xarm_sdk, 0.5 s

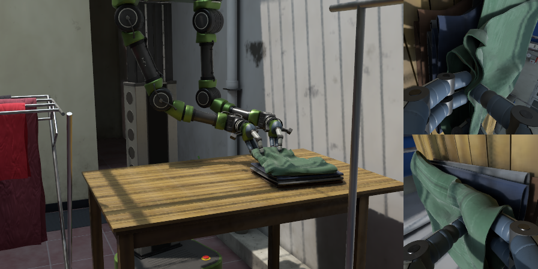R 562 108 893, 76 -9 -64, -61 24 -76, 0, tips 0 -8 147, 12 7 148, -12 7 148. L 581 202 893, 63 -43 -65, 61 -24 75, 0, tips 0 6 146, 12 -8 147, -12 -9 147. Base. Camera 1918 -1272 1328, -77 61 -18, 62 78 -1
right.set_servo_cartesian([562.5, 108.0, 892.7, -130.2, 7.6, -103.1])
right.set_gripper_position(0)
right.move_thumb(0.0, -8.2, 147.1)
right.move_index(11.5, 6.9, 148.1)
right.move_middle(-11.5, 6.5, 147.6)
left.set_servo_cartesian([581.0, 201.8, 893.4, 130.9, 6.2, 61.3])
left.set_gripper_position(0)
left.move_thumb(0.0, 6.0, 146.4)
left.move_index(11.5, -7.9, 147.5)
left.move_middle(-11.5, -8.7, 147.2)
base.move(0.0, 0.0, 0.0)

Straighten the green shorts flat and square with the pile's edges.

right.set_servo_cartesian([555.6, 101.8, 882.2, -129.5, 7.1, -103.0])
right.move_thumb(0.0, 12.5, 136.6)
right.move_index(11.5, -9.2, 140.4)
right.move_middle(-11.5, -8.5, 140.2)
left.set_servo_cartesian([575.3, 195.3, 881.0, 129.9, 6.2, 61.2])
left.move_thumb(0.0, -13.3, 136.2)
left.move_index(11.5, 7.1, 140.8)
left.move_middle(-11.5, 6.1, 140.6)
